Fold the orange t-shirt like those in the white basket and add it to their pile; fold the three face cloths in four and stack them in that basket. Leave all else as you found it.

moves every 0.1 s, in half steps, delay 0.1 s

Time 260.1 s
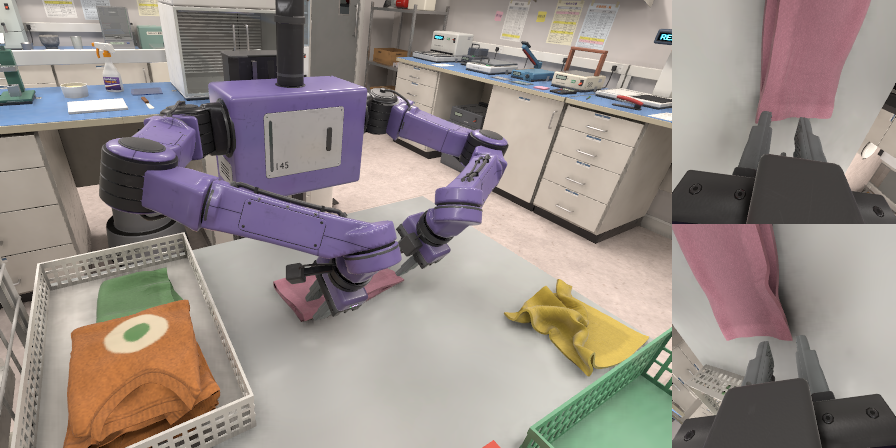C531 R497626380467588535540547421027e434561371 L539626415468587537449451571027e593579470

R523478489483540494500 L527476490488498491500
R523480491483540494500 L527478492488496491500
R523480491484540492504 L526478494488496491500
R522482493484540492500 L526480496488496491500
R522482493484540492500 L528480497488498491503
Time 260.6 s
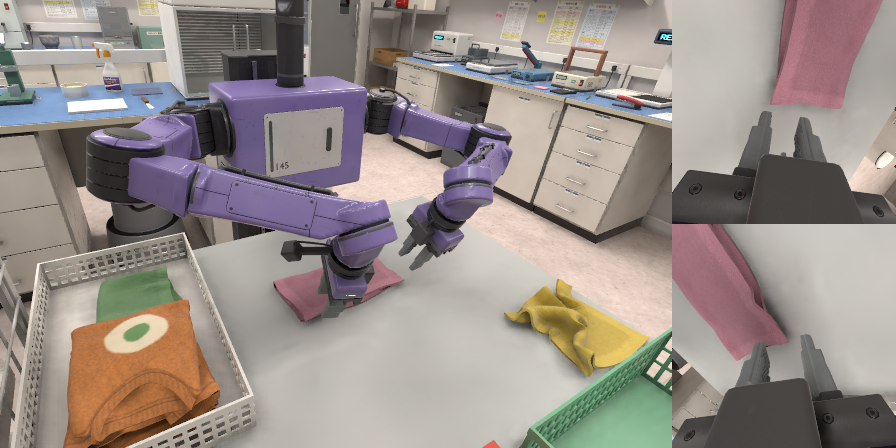C531 R502622378482593532517535408036e430557371 L545621413473592528445461574027e595576473

R522484493483540494500 L525480498489498493500
R524486494483540494505e487486503 L525482498489498493500
R524486496483540494500e491488502 L527482499488496491500
R523486498487542495500 L527482501488496491500
R523486498488542497500 L527480499488496491500
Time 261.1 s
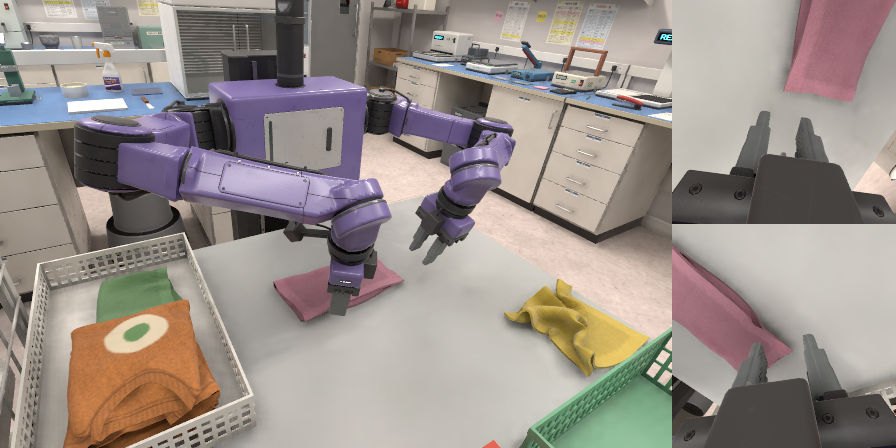C531 R507619376495597523491523403041e427554372 L550617412478596520441471576030e597574477

R523488498492542500503 L527480501488498491500e509496521
R525488498492542500500 L529480499488498491500e508496518
R525488498492544500500 L531482502488498489503e509500523
R525488500492544500500 L529482501488496489500e509498523
R525488500494544500504 L529484501488496489500e509494523
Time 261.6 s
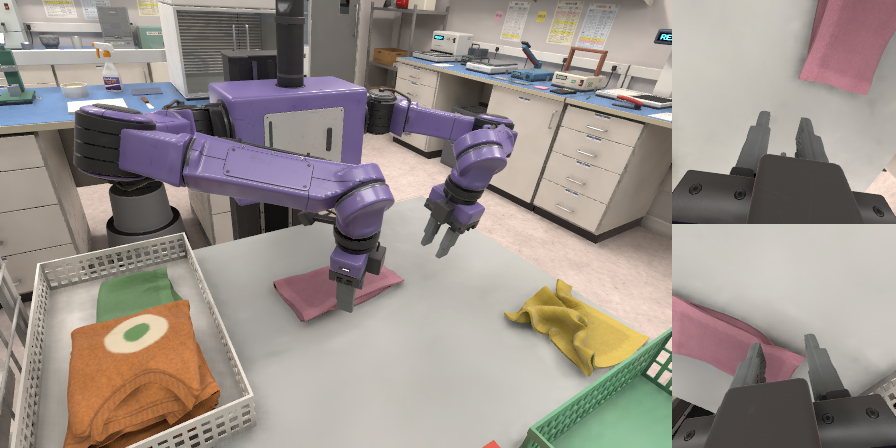C531 R513616376502599516459516410044e429548373 L557613412486598510438483576033e599572483

R524490502494544500500 L529484501488496491500
R527490501494544500500 L531482502488498491500
R526490503492544500500 L530482504488498491500
R524492504492538498500e517484506 L526484505488498491500
R520496503494530499500 L522488504492498492500
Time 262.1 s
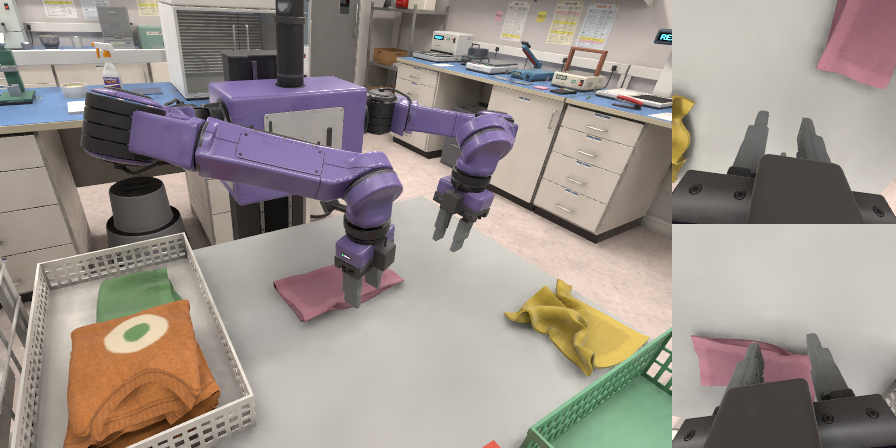C531 R518614376506599510435512425048e432545375 L562610413492600502435493576033e600571487

R514498502496520499503 L514492502493498494500
hold
R502498500500506500500
R500498500
L500500500
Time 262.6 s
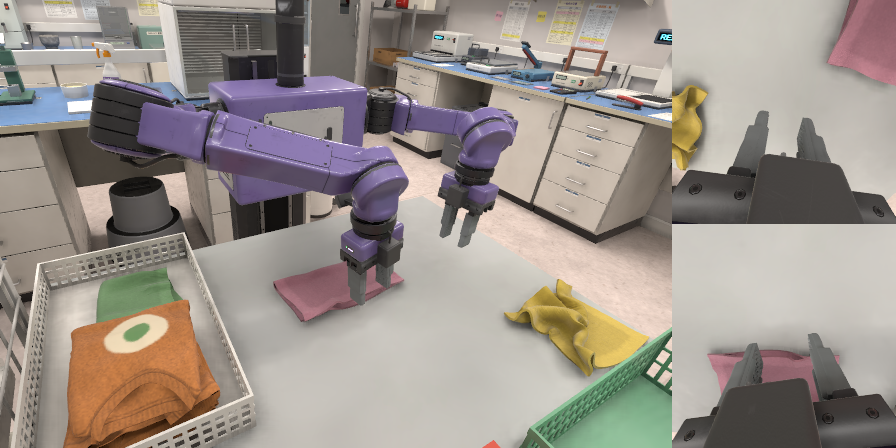C531 R520613377507600507425510435051e434543375 L565608413496600497434499575033e601570490

hold
hold
hold
B496500496
B484500485
B468501470
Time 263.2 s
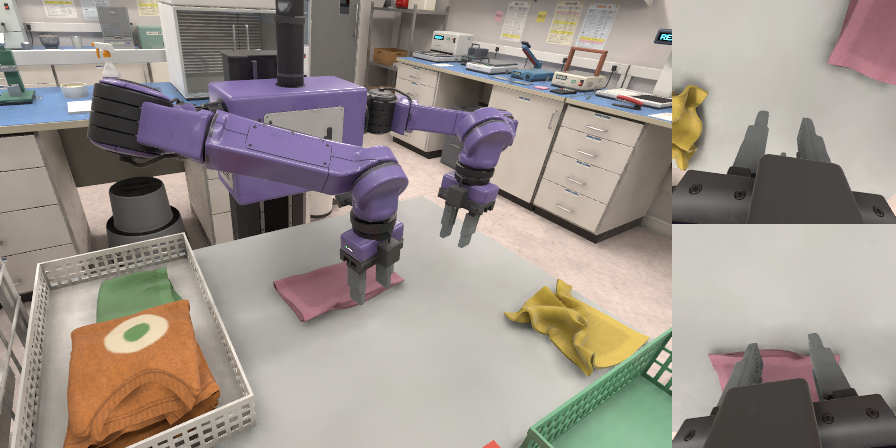C531 R519613377507599507424510436051e431543378 L565608413495600497435499576033e600570490

B454502457
R490494508 L490492506 B447502451
B449502454
B457502461
B471501474
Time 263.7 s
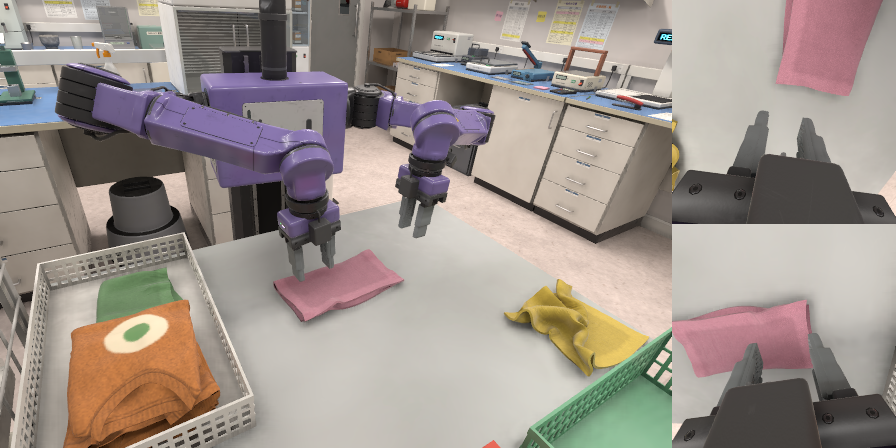C531 R489613393509599505415510448051e402543408 L539607421496600498447500585033e587570490

R505504495 L505506495 B488500490
R505502495 L505504497
hold
R503502497
hold
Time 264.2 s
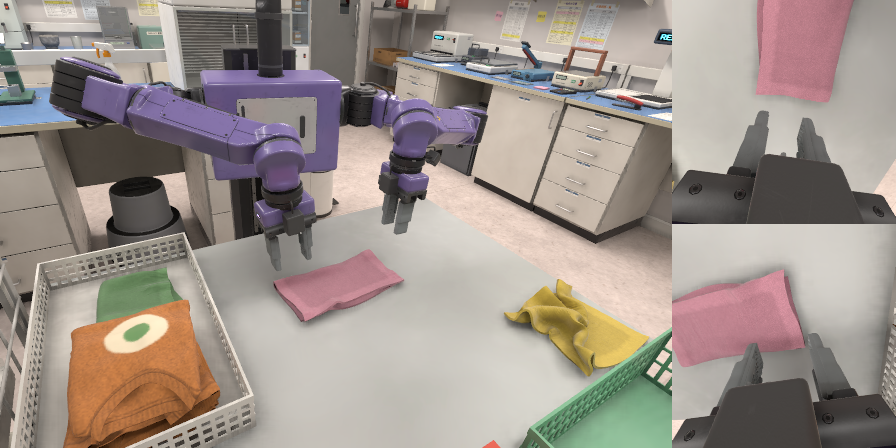C531 R485613395508599506413510451051e399543411 L536609423495600498450499587033e586570491

hold
hold
hold
R504514499500498500500
R506526501500496498500
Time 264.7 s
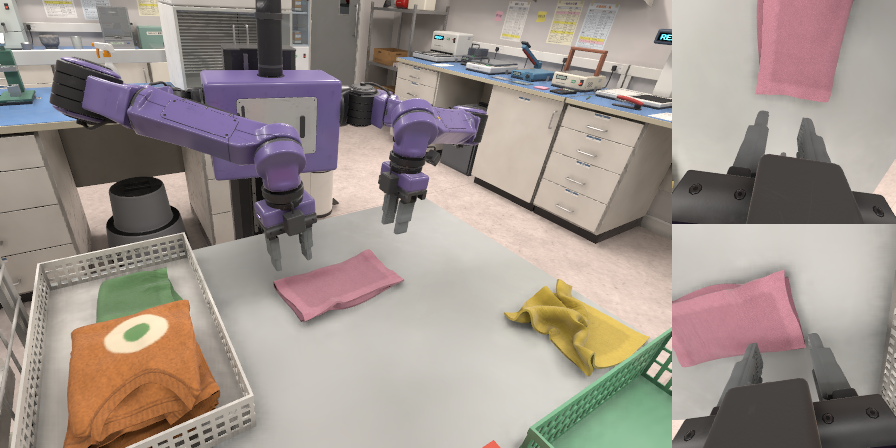C531 R485613396509599505413510451051e399543411 L536608423495600498450499587033e586570491

R508546502500494498500
R510560501500492498500
R510570501500492498500e507540487
R508572500500492498500
R504572501
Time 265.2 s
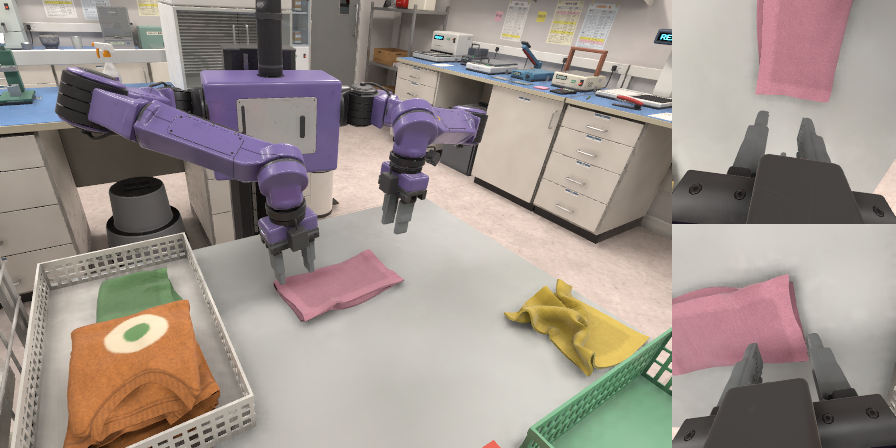C531 R486622396509599506415511448051e401547410 L536608423495600498450499587033e586570491

R502570500
R500560502
R500546500
R500528500
hold
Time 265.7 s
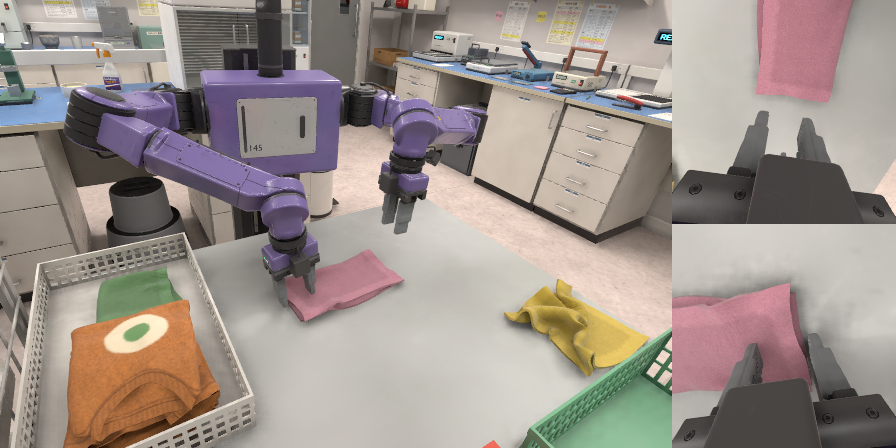C531 R487636396510599507417512446051e403554408 L536608423495600498450499587033e586570491

hold
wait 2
R500502500
R500504502
R500506502
hold
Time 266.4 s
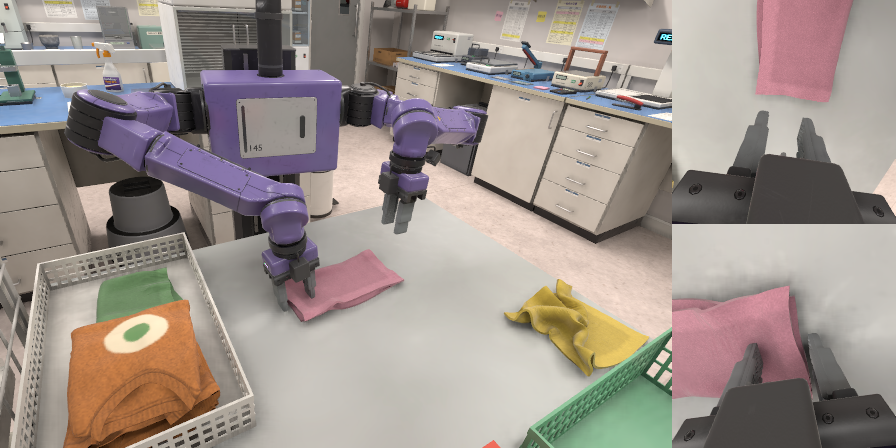C531 R487638396510599507417512446051e404555408 L536608423495600498450499587033e586570491

R502506500
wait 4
R501506502
R503506503
R505506503500500498496
R507506506
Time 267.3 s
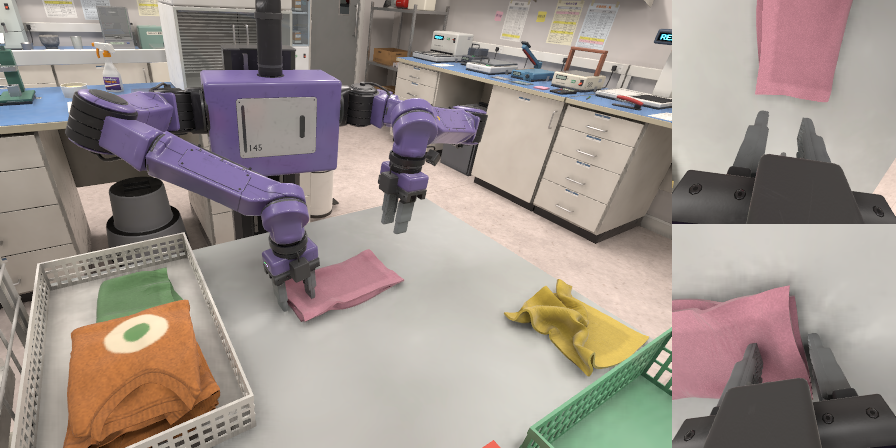C531 R487638396510599506417511446051e404555408 L535608423495600498450499587033e586570491

R507506504502498499495
R509506506
R507506504503500497493
R509506506
R507506504503500495497
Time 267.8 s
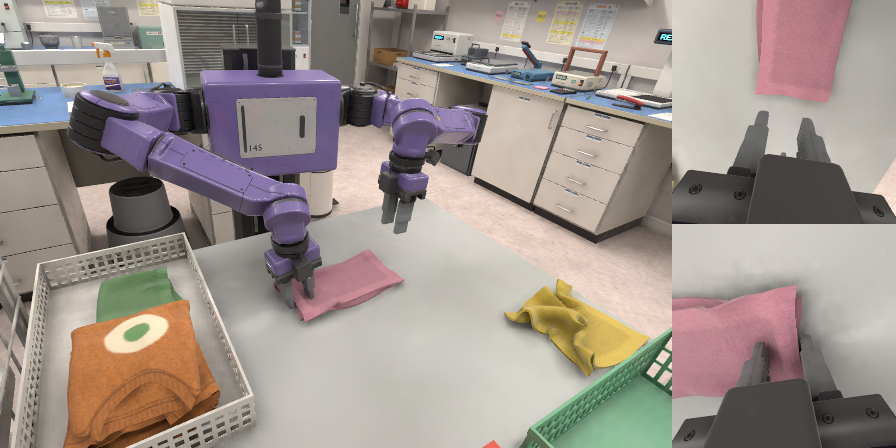C531 R488638397511599507417513446035e404555408 L535608423495600498450499587033e586570491

R509506506
R509506504503500495495
R509504506503500495500
R509504506504500493496
R509504506
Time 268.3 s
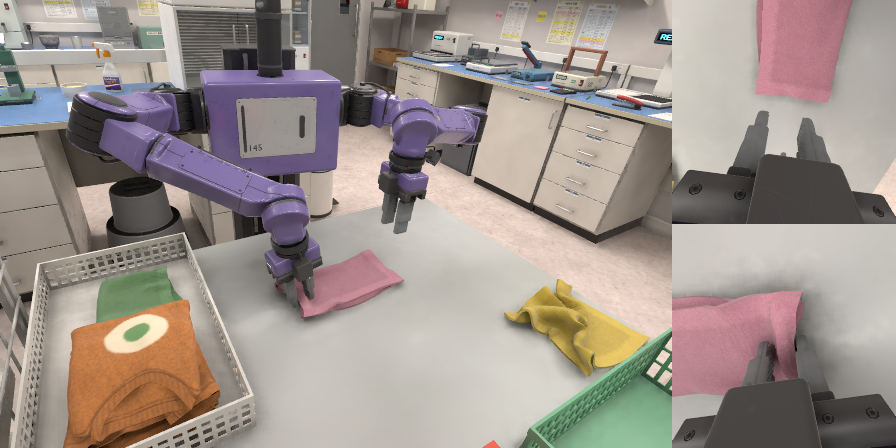C531 R489638398514599509417517447023e404556408 L535608423495600498450499587033e586570491

R507504506504500493495
R509506506506500493500
R507504504506500493496
R507504504505500495500
R507506504503500495492
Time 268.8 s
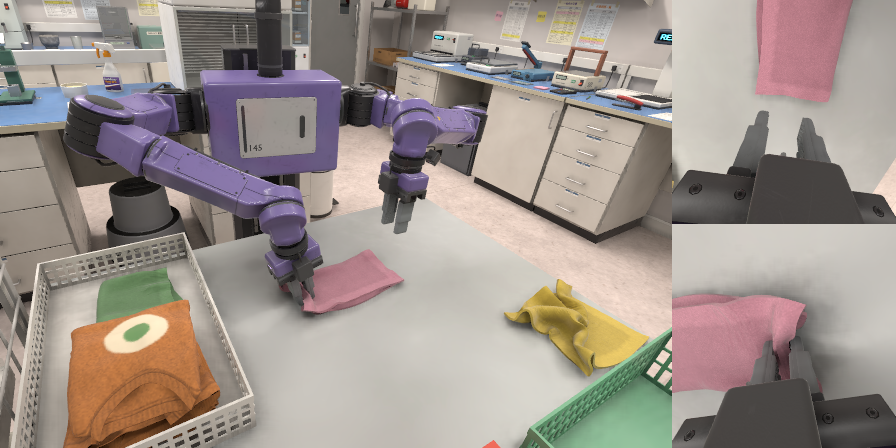C531 R490638399519598512418522447016e402557408 L535608423495600498450499587033e586570491

R507506504503500497492
R505506503500500498494
R503504503500500500494
R503506503500500500494
hold
R503506503
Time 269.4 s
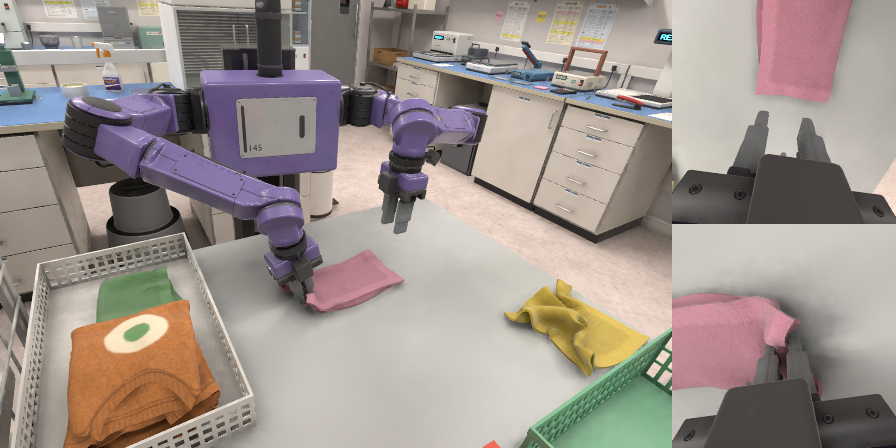C531 R491638399520597513419524447012e402557408 L535608423495600498450499587033e586570491

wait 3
R503488503
R503468503
R503442503502498500500
R503422503e496464507
R499406504500498502500e491458510
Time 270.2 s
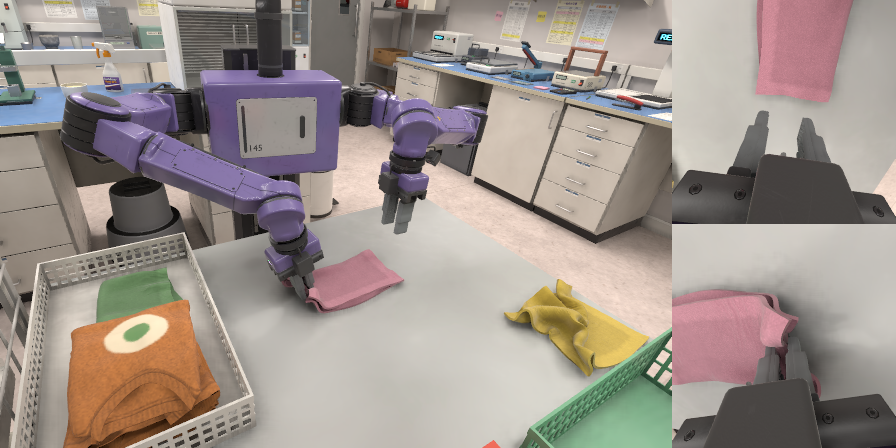C531 R491634399520597513419524447010e401555408 L536608423495600498450499587033e586570491

R495402505497500503500e491454512
R493402504497500505500e492450515
R491402504499500506500e496450515
R489404503499500506500e496452517
R486404505499500506500e493452519
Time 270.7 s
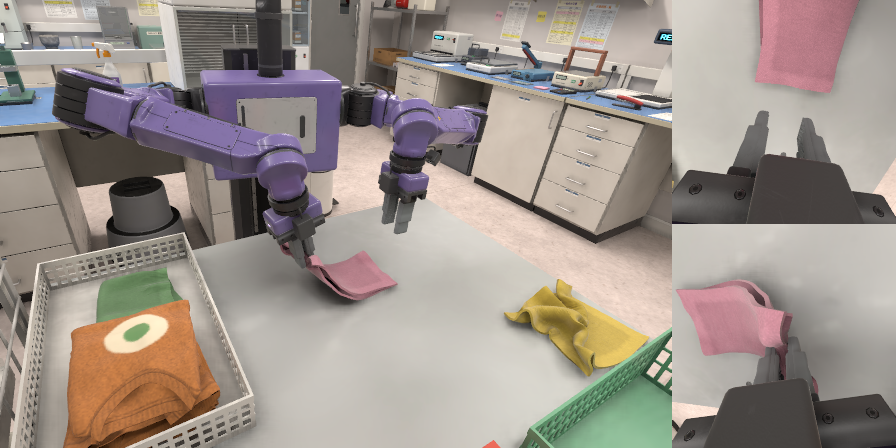C531 R490612400518598512418522447010e399543411 L536608423495600498450499587033e586570491

R482406506497500505500e489454520
R476408506497500505500e484456521
R465410508497500505500e476458523
R457410507497502505500e468458527
R447414507e460462529
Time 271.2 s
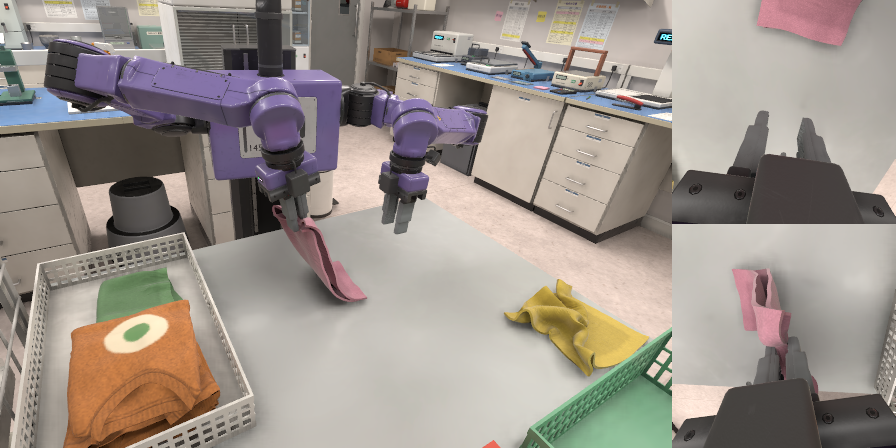C531 R486594401515598510418518446010e396536415 L536608423495600498450499587033e585570491

R438418507499502506500e455466530
R432430507499502506500e451474529
R430440507499502506500e449480528
R424450505e444488527
R418456504499500504500e437492529
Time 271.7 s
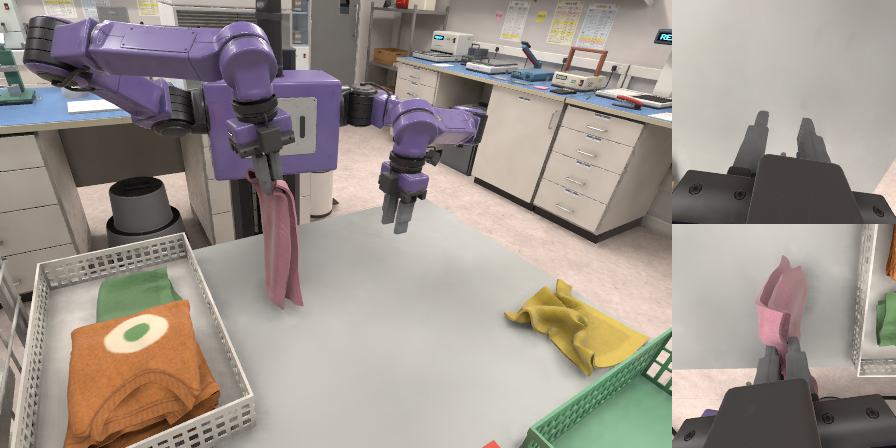C531 R472577402512599508416515447010e384529422 L536608423495600498450499587033e586570491

R411462502499502504500e432498530
R405468500499502506500e430504532
R402474497499502506500e429512534
R400480495e430518532
R402488489499502504500e432526530
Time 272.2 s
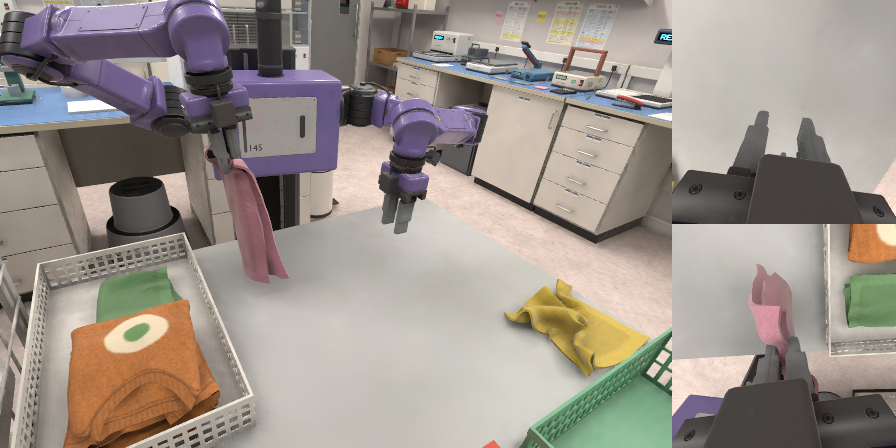C531 R454569402510599506415512448010e369530428 L536608423495600498450499587033e586570491

R403496485
R404504481
R406508480500502502500
R422510482
R440510485500502502500
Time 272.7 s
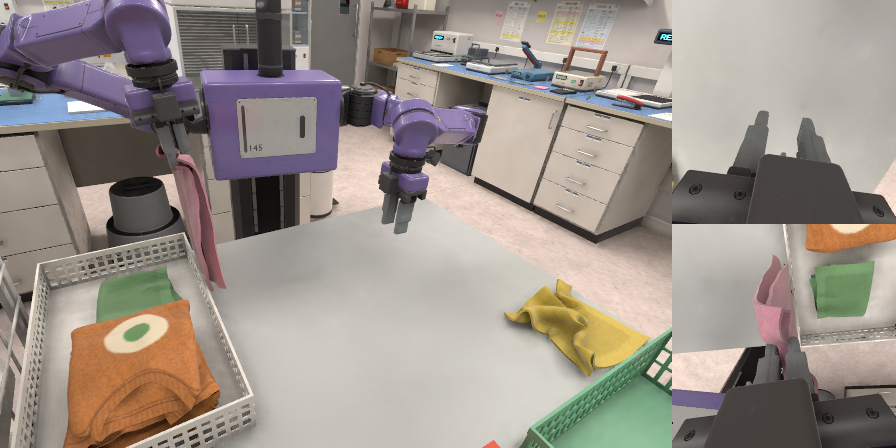C531 R434569399510599506415511449010e356537434 L536608423495600498450499587033e586570491

R463508491
R483504494500502502500
hold
R500500500
hold
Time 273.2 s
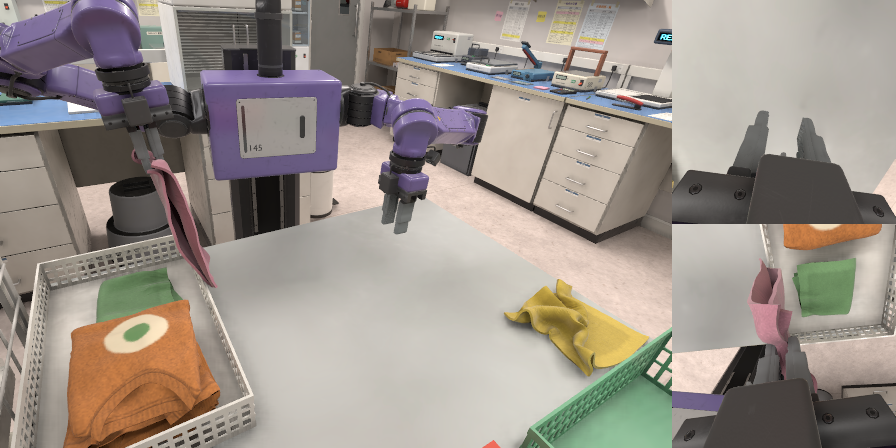C531 R428570397509599506414511450010e354539435 L536608423495600498450499587033e586570491

hold
hold
hold
hold
hold
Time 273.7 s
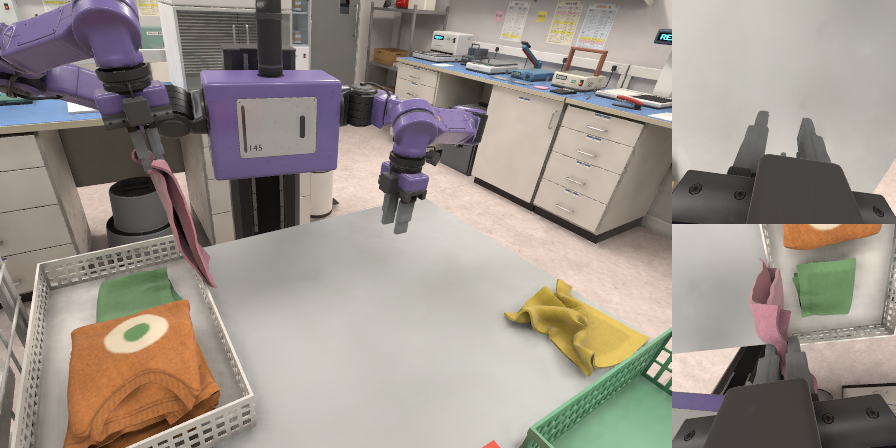C531 R428570397509599506414511450010e354539435 L536608423495600498450499587033e586570491

hold
hold
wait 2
R498490500
R494480499
R488468497
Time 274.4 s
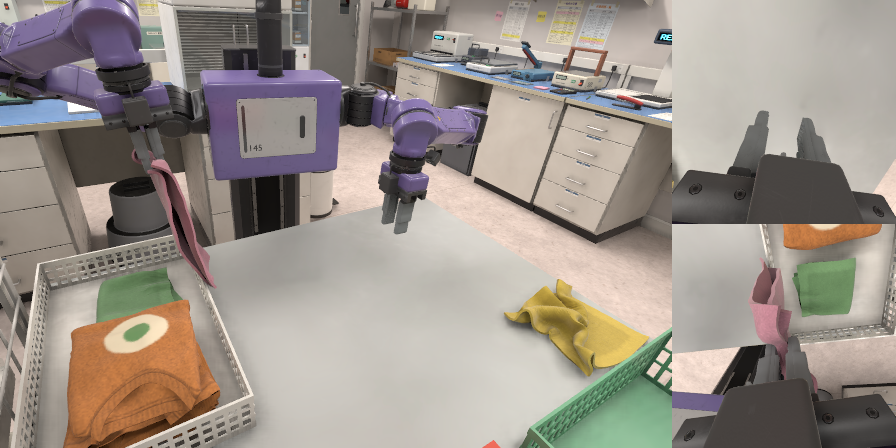C531 R428569397509599506414511450010e354539436 L536608423495600498450499587033e586570491

R483464494
R476468490
R469476486e493504504
R461482484
R459488483
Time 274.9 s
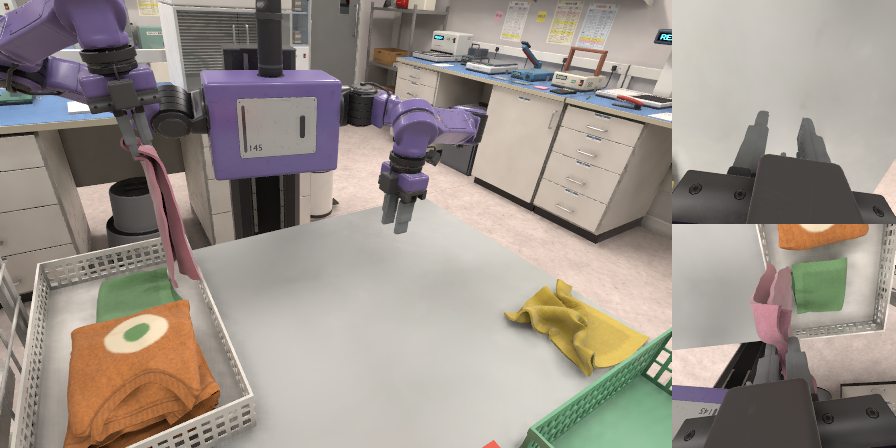C531 R424564396509599506414511450010e354538437 L536608423495600498450499587033e586570491

R465500485
R474512489
R483522494
R490524498
R496518501
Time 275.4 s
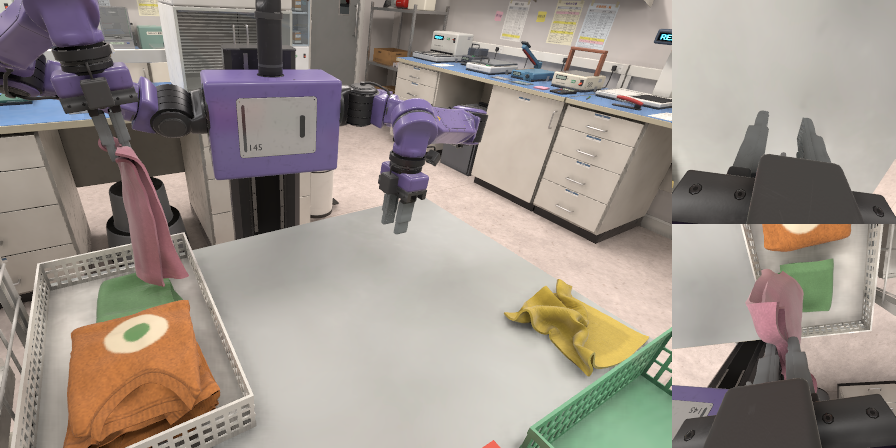C531 R417565393509599506414511450010e351541438 L536608423495600498450499587033e586570491

hold
R500502502498502500500
hold
R500500500
hold
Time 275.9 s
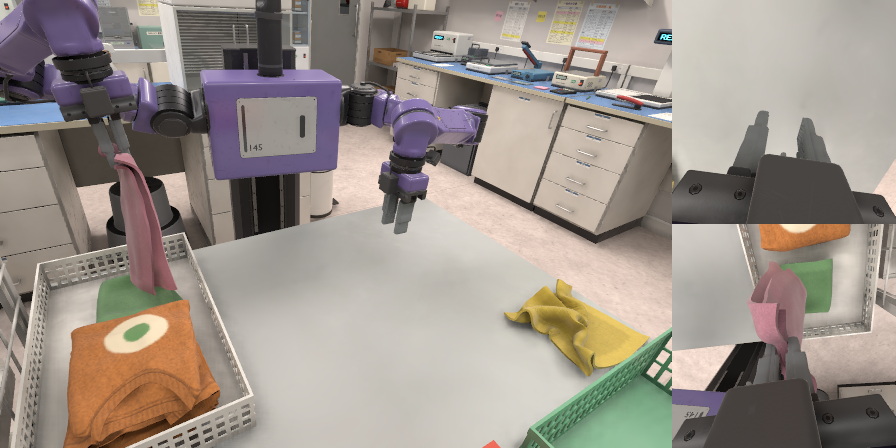C531 R417566393509599505414510450010e350542438 L536608423495600498450499587033e586570491

hold
hold
hold
hold
hold
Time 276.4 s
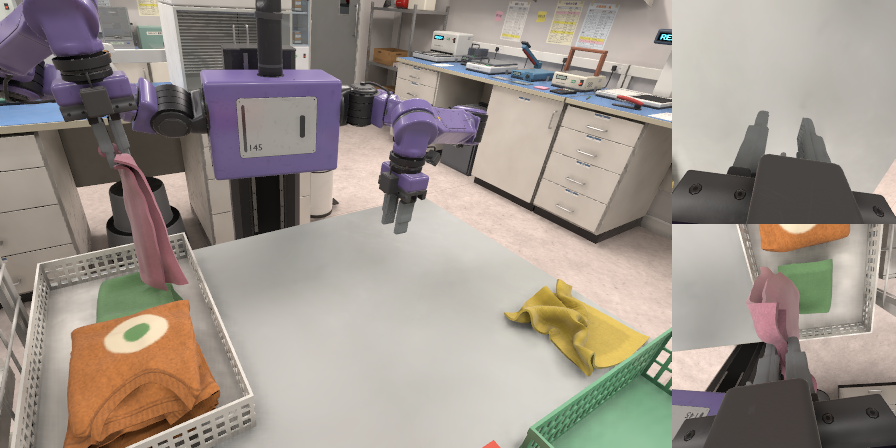C531 R417566393509599505414510450010e350542438 L536608423495600498450499587033e586570491

hold
hold
hold
hold
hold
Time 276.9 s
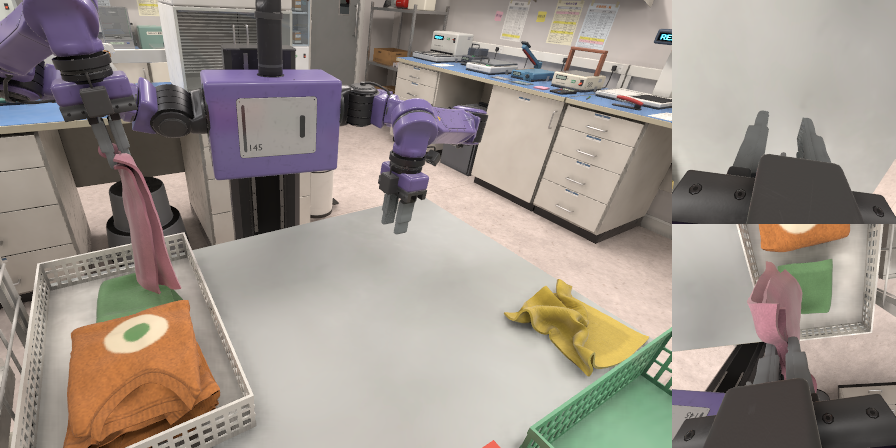C531 R417566393509599505414510450010e350542438 L536608423495600498450499587033e586570491

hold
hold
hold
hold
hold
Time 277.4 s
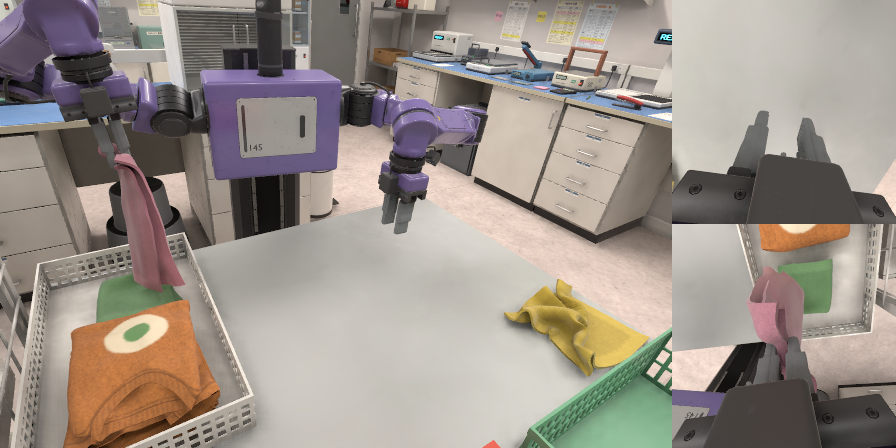C531 R417566393509599505414510450010e350542438 L536608423495600498450499587033e586570491

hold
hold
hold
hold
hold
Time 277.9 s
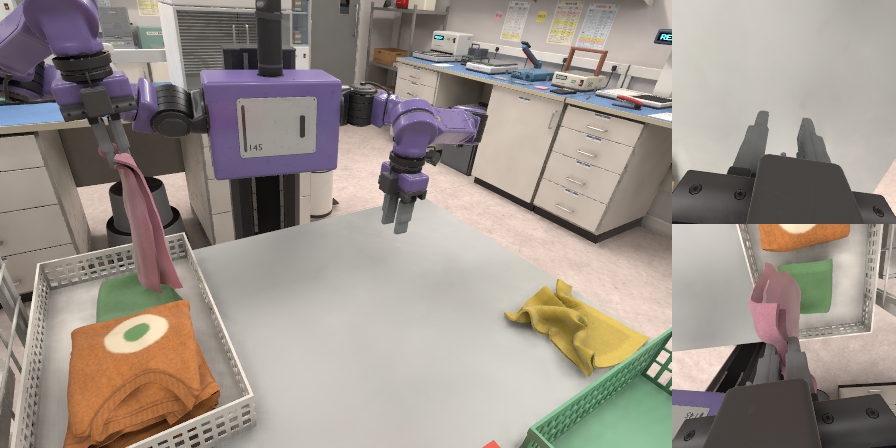C531 R417566393509599505414510450010e350542438 L536608423495600498450499587033e586570491

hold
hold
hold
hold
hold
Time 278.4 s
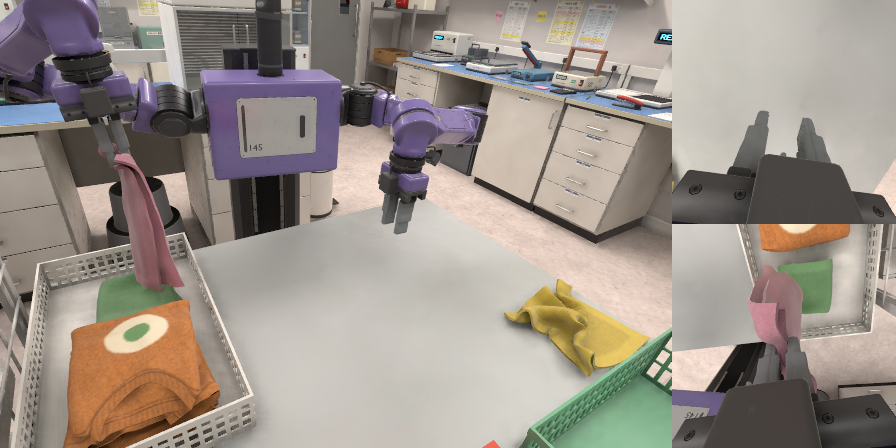C531 R417566393509599505414510450010e350542438 L536608423495600498450499587033e586570491

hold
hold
R505504505507502504500
R508512510513504507500
R507524512518506511500
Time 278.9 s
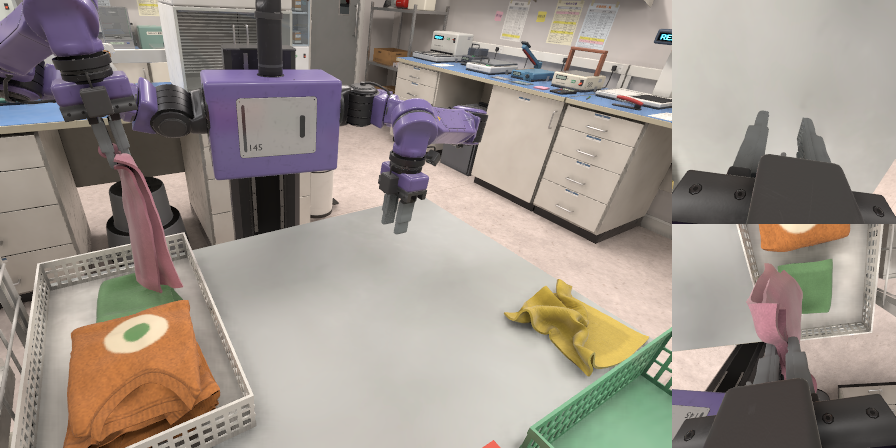C531 R417567393509599506414510450010e350542438 L536608423495600498450499587033e586570491

R505536512518504511500
R500546506
R495554503507498504500
R487554495502496500500
R478550488500496502500
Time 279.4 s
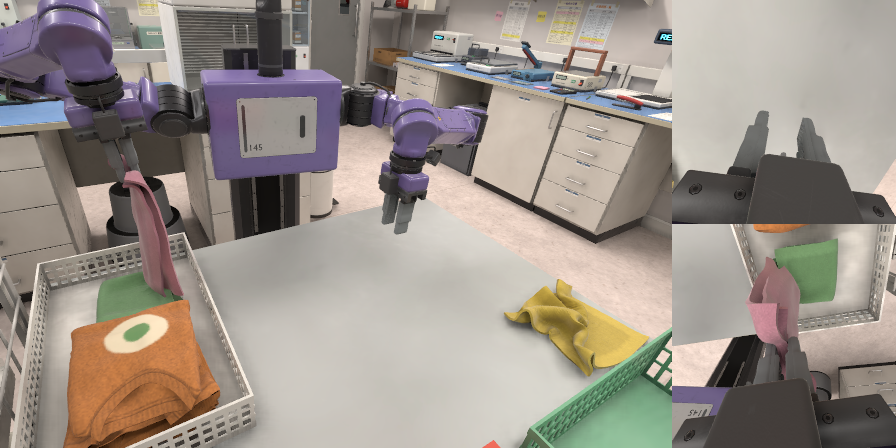C531 R417575395503599516412510453010e351542436 L536608423495600498450499587033e586570491

R471546482497494503500e486536498
R466544479
R464544478497494505500
R462542478494496507500
R461540475494496509500
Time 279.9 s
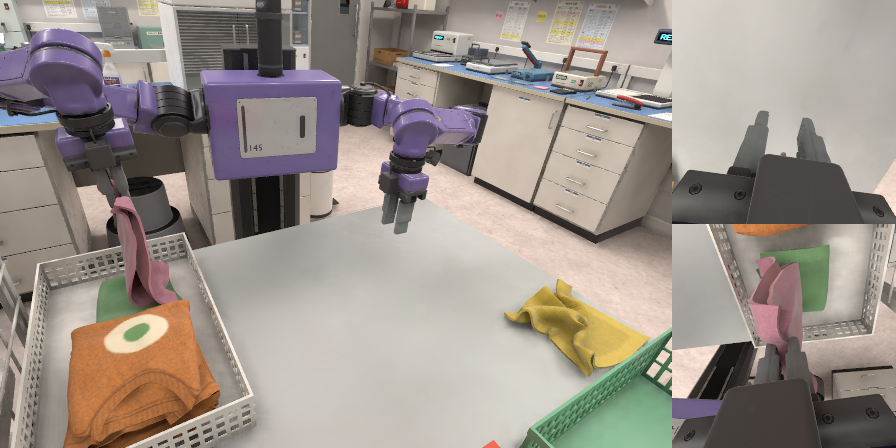C531 R412584391501599515414508450010e349548436 L536608423495600498450499587033e586570491

R461538475492496508500
R461538475492496508500
R462540478492496508500
R464544478493498511500
R466550479493498513500
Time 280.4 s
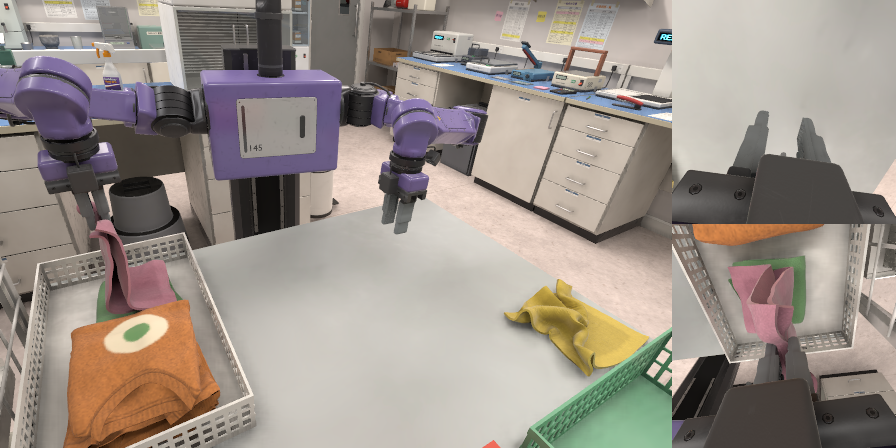C531 R403593386495599510415501447010e346554438 L536608423495600498450499587033e586570491

R470554482492500515500
R471552482490500514500
R478548488490500514500
R489540493490500514500
R507532504490502516500
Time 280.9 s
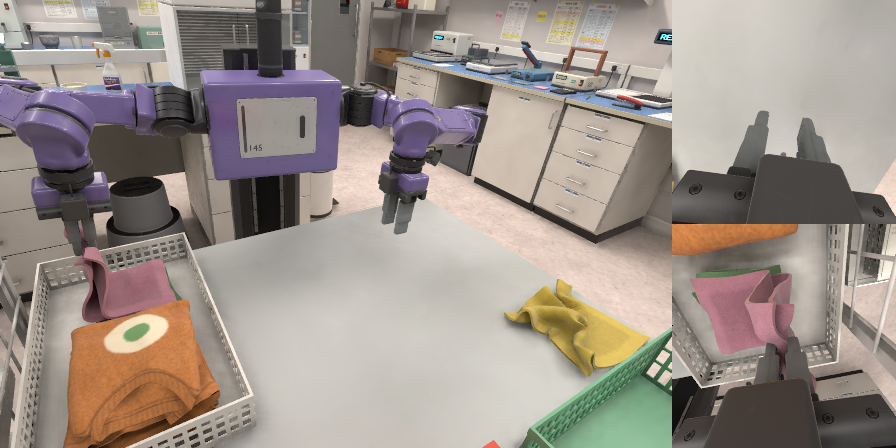C531 R397604382485599504416490447010e345557438 L536608423495600498450499587033e586570491

R526524513489506518500
R534516519490506516500
R532510521493504513500
R521506514
hold
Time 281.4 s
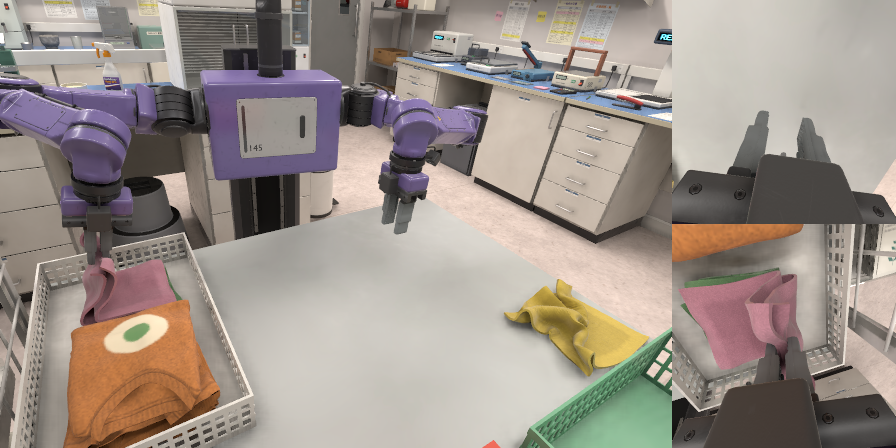C531 R402608385475597498416478451010e348555435 L536608423495600498450499587033e586570491

hold
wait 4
R500498500500500502500
R502498500
hold
hold
